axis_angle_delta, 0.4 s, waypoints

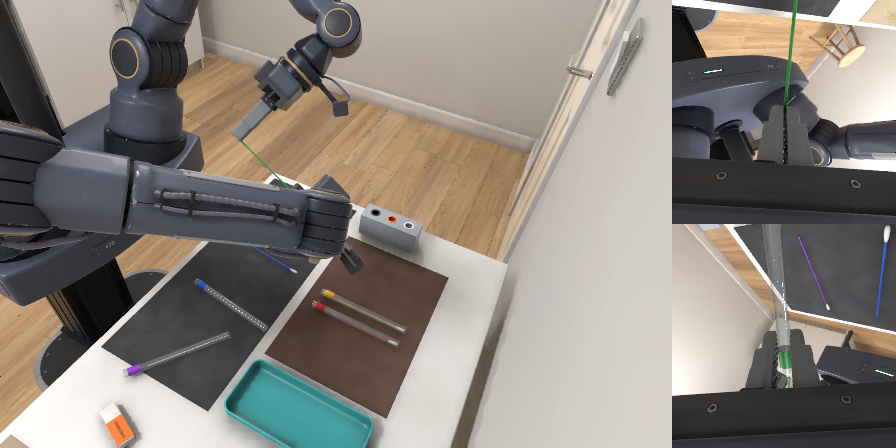R 478 95 137, -45 66 -61, -38 -75 -54, 11. L 346 105 231, -43 -66 -62, 38 -75 54, 1. Camera 753 -396 651, -29 65 -70, 88 46 6

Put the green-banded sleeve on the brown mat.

right position: 0.0 0.0 0.0; gripper: 0.0
left position: 5.1 0.0 -3.6; rotation: 0.38 -0.55 0.75 0.1; gripper: 0.0
